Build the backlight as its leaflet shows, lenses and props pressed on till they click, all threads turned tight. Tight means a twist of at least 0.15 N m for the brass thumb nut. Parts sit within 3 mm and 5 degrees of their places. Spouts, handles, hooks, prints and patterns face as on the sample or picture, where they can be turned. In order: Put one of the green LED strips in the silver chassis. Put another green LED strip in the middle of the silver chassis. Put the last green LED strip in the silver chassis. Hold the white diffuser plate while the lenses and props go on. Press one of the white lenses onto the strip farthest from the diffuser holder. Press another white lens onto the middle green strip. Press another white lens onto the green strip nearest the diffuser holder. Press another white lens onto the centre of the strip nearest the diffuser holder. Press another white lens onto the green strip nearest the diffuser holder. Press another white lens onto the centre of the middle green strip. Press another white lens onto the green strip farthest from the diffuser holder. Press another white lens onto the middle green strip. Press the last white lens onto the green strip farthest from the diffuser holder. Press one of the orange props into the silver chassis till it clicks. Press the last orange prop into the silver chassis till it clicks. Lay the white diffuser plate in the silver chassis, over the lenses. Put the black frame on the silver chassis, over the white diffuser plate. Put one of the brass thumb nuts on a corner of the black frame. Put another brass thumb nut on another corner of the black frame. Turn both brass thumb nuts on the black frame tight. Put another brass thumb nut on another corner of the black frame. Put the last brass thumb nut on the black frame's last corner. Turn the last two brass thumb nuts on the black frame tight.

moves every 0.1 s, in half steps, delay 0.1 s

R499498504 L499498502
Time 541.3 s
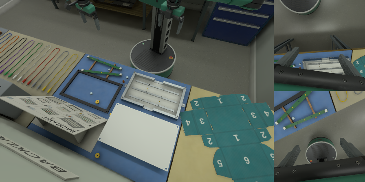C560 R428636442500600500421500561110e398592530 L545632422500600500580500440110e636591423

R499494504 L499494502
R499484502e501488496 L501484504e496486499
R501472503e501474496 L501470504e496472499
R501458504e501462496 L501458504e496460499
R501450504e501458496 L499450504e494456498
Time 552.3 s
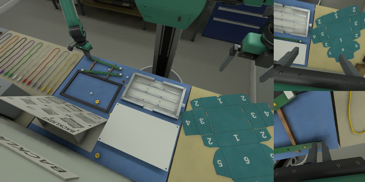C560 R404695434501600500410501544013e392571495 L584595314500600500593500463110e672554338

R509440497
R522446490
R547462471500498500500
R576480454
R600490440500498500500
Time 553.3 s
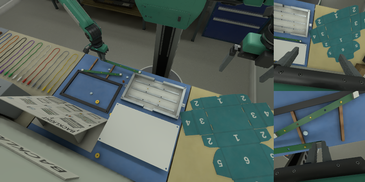C560 R440681411500600499409500542013e385580475 L584595314500600500593500463110e672554338

R617494431501498498500
R617494431
R617494431500498500500
R617496431500498500500
R617496431498496499500e567554347
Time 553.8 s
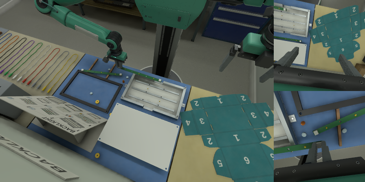C560 R471680393500600500409500541013e388597432 L584595314500600500593500463110e672554338

R612496436e575544362
R591504448
R568516461
R539530479
R515542492
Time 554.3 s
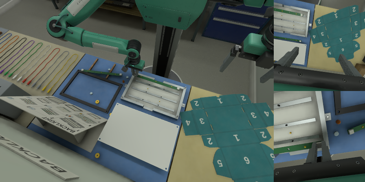C560 R495682378500600500408500539013e405609400 L584595314500600500593500463110e672554338

R502546501
R499542504
R499526504500498500500
hold
hold
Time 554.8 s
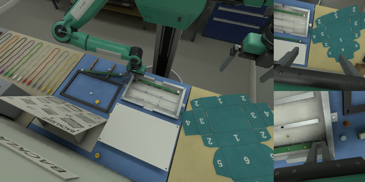C560 R496692378500600500408500539013e408615400 L584595314500600500593500463110e672554338

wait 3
R497500501
R497500503
hold
hold
R499498502
hold
R500502500
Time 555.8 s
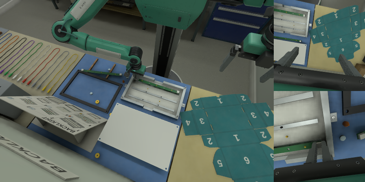C560 R496692378500600500408500539013e408615400 L584595314500600500593500463110e672554338

R503508499499502497500
R503510499
R500510500
R499510502501500498500
R499510502
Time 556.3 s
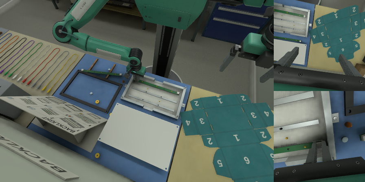C560 R496694377501600499408501539013e409616400 L584595314500600500593500463110e672554338

R499506502
R499502502
hold
hold
R499500502500500500510
R499500502500500500509
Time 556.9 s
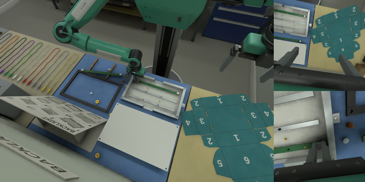C560 R496695377501600500408501539013e409616401 L584595314500600500593500463110e672554338

hold
hold
R499486502
R499466504
R499448502
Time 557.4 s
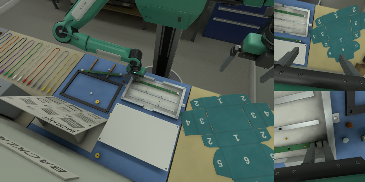C560 R496694377502600500408501539022e409616401 L584595314500600500593500463110e672554338

R497442501
R492446504500500500506
R481450506
R456462513500496500500
R424482519500494500500
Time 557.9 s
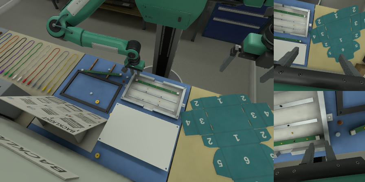C560 R493680378502600500408502539028e405609400 L584595314500600501593500463110e672554338

R398500528500494500500
R382508531500492500500
R376510531499492502500
R376510533499492502500e452442619
R376508531500492500500
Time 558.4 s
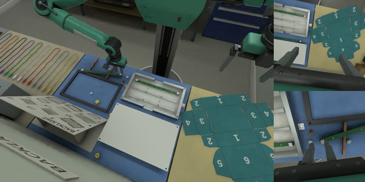C560 R465681385501600500405501533028e389597425 L584595314500600500593500463110e672554338

R376510533500492500500
R376510533499492502500
R376510533499492502500
R377508529500490500500
R377510529500490500500
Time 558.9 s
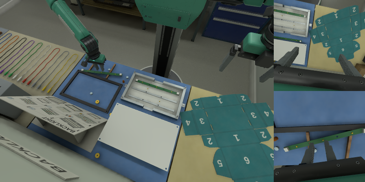C560 R432683393501600499403501525028e383584456 L584595314500600500593500463110e672554338

R379510530499492502500
R382510531499492502500
R398512528499492502500
R426518520
R458518512
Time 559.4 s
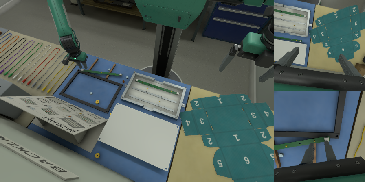C560 R402687400501600499402501518028e385578475 L584595314500600500593500463110e672554338

R484510503500498500500
hold
hold
hold
R501498503
hold
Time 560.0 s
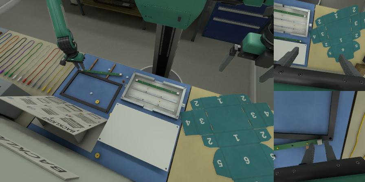C560 R399689401501600499401501517028e385578475 L584595314500600500593500463110e672554338

R504498501
hold
hold
hold
R499512502499500502500
R499526504
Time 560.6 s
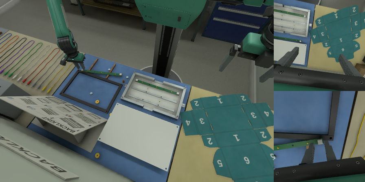C560 R399689401501600499401501517028e385578475 L584595314500600500593500463110e672554338

R499530504501500503500e494506473
R501524503
R500512500
hold
hold
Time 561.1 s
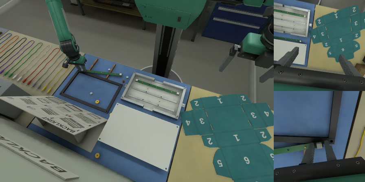C560 R399695401499600500401499517028e385580471 L584595314500600500593500463110e672554338

R501498503500500500472
hold
hold
hold
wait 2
R502478501
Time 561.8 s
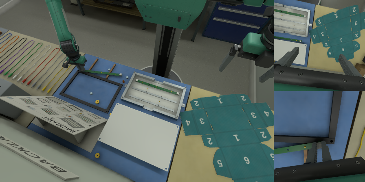C560 R399695402499600500401499517013e385580471 L584595314500600500593500463110e672554338

R507456498
R524452491498502499500
R545462483500504500500
R575478470500506500500
R600488459500506500500
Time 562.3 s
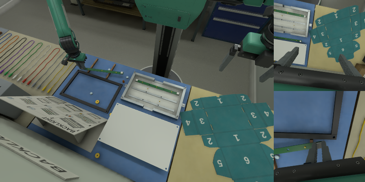C560 R403687400499600499402499519013e385578474 L584595314500600500593500463110e672554338

R616494454500508500500
R621494453501508498500
R621492453499508497500e498528396
R620492455499508497500
R619492453500508500500
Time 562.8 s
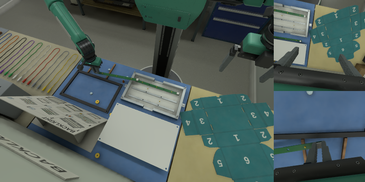C560 R432685388499600500403500525013e383585453 L584595314500600500593500463110e672554338

R619494453500508500500
R619494453500508500500
R619494453498508499500e545542376
R619494453498508499500
R616494454501508498500
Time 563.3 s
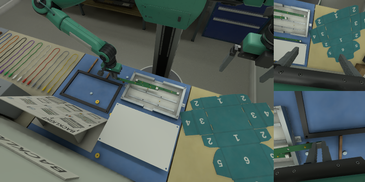C560 R464684375499600500406499533013e390596421 L584595314500600500593500463110e672554338

R606496459501508498500
R590500464498506499500
R560514478498504499500
R531528489
R509536497
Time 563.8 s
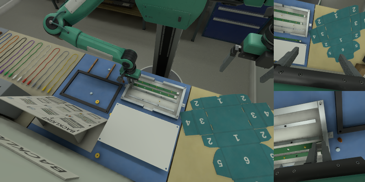C560 R489684364499600500408499538013e405606397 L584595314500600501593500463110e672554338

R501536503
R499522504
hold
hold
hold
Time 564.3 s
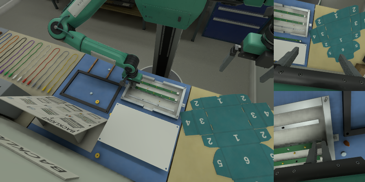C560 R490691364500600500408500539013e408610397 L584595314500600500593500463110e672554338

hold
hold
R497500501
hold
R497498503
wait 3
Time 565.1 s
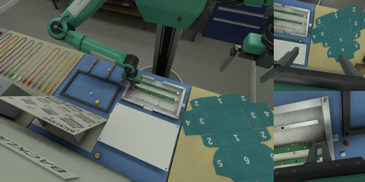C560 R490691364500600500408500539013e407609397 L584595314500600500593500463110e672554338

R502508501
R502514501
R502514501
R499512502
R499510502
R499510502
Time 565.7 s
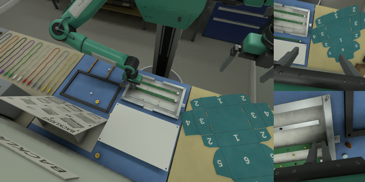C560 R490694364499600500408500539013e408611397 L584595314500600500593500463110e672554338

hold
hold
hold
R499500502500500500510 L493490502500500500460
R499500502500500500509 L483490501497500501460
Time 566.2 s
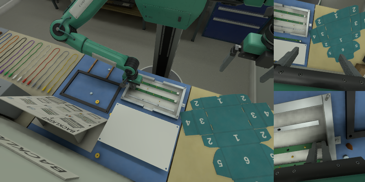C560 R490696363500600500408500539013e409612397 L584595314500600500593500463110e672554338

L466524499495500503460
L454568500493500502460
L444596496493500502468
R499496502 L441604495492500504500e457514457
R499478502 L438606496491498503500e452516453
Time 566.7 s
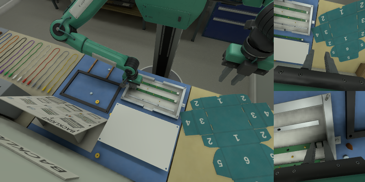C560 R490696363500600500408500539022e409612397 L575606313499600496593500463027e666555332

R499458502 L438606496490498505500e442518452
R496446505 L438608496490500505500
R490448511 L439608495490500505500
R470458526 L438608496490500505500
R450470543 L438608496491500503500e427544453
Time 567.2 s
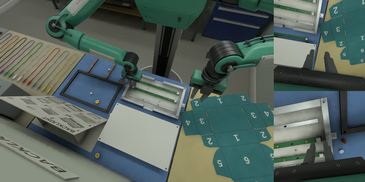C560 R489686364500600500408500539022e406607397 L559635311496599488593499464027e652561320

R427480562 L436606496491500503500
R412484574 L436606496492498506500
R406486581 L438604496492498506500e421560470
R408484581501502498500 L445600495491500503500e426558476
R408486581 L458582493492500504500e442550485
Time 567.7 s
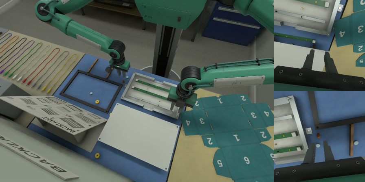C560 R470680380500600499408500539022e391598420 L543664309493598481593500464027e632575309

R408486581 L475562494495500503500
R410486580 L489532496
R417486574
R432490560
R450494544
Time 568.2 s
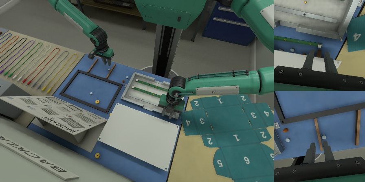C560 R446677400501600499408501539022e383585459 L536677308492597478593499464027e623583307

R474496523
hold
hold
R502498501 L502500501
hold
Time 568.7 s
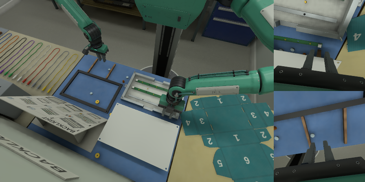C560 R439676406500600500408500539022e384581470 L536677308492597478593499464027e623583307

hold
R504498501 L503498503
L503496503
hold
L502498501
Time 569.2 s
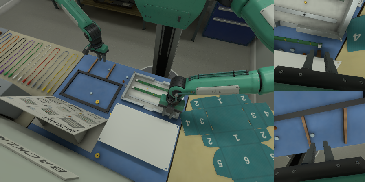C560 R439676406500600500408500539022e384581470 L536677308492597478593499464027e623583307

hold
hold
L502516494
L501534485
L498552480499500502500
L496562482e479530499
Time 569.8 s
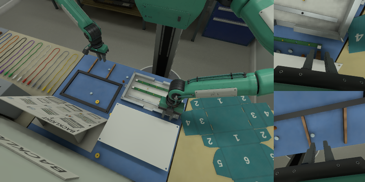C560 R439676406500600500408500539022e384581470 L536682306492597478593500464027e622585308

L496564486
L497556489
L499542491
L497528495
L499514496
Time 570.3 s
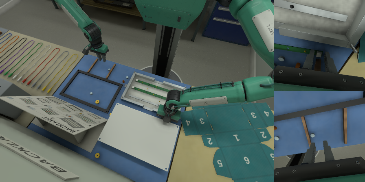C560 R439676406500600500408500539022e384581470 L535697302491597477593500464027e618593308

hold
hold
L502498501500498500472
hold
hold
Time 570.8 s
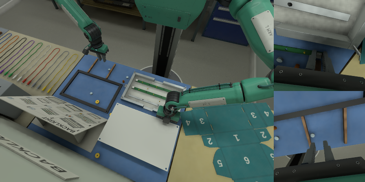C560 R439676406500600500408500539022e384581470 L535698302492597477594500465013e617594308

hold
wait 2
L506476513
L511450525e518470497
L516424535e524458497
L518414540e528454499
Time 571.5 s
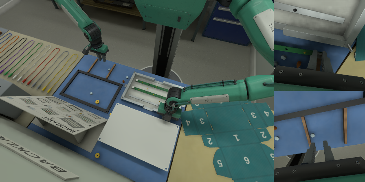C560 R439676406500600500408500539022e384581470 L536691305492597477594500465013e619592308

L516420535
R502498501 L515438530
L526478536500502500500
L538514544
L551542557500504500500e529526514
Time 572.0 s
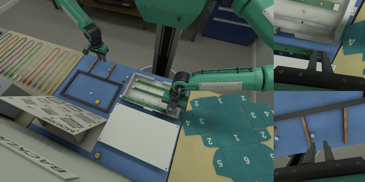C560 R439676406500600500408500539022e384581470 L541678314491597477593500464013e627584309

L557554559e530532516
L539556540e519534513
L520552517502502501500e504530508
L507532504e495516503
hold
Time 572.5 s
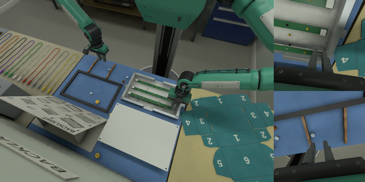C560 R440676406500600500408500539022e384581470 L551691324491597478593500462013e632591312

hold
hold
hold
hold
L501498498
hold
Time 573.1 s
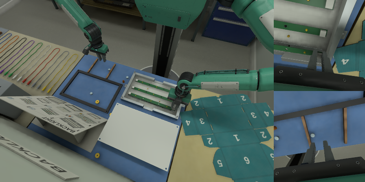C560 R440676406500600500408500539022e384581470 L551691324491597478593500462013e632592312

L500498500
hold
hold
L501506503
L501512504500498500500
L501514503
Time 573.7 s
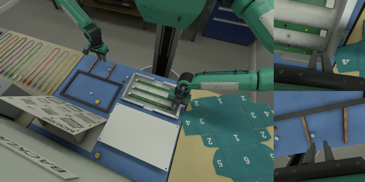C560 R439676406500600500408500539022e384581470 L551692324491597478593500462013e632592312

L500510500
L500510500
L501510503
hold
hold
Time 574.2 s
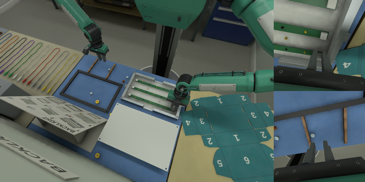C560 R439676406500600500408500539022e384581470 L550695324491597478593500463013e631595312

hold
L502498501498500499510
L502498501497500501509
hold
L501500503500500500500
L499488504499502497500
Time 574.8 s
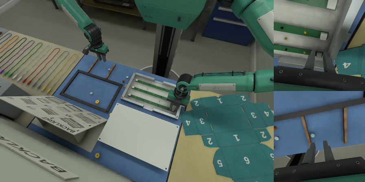C560 R439676406500600500408500539022e384581470 L551695324491597477593500463022e631595312

L500470506497504497500
L492464504487512494500
L480474498473522485500e440492478
L467482491461532477500e404500473
L458484486454538472500e386504475
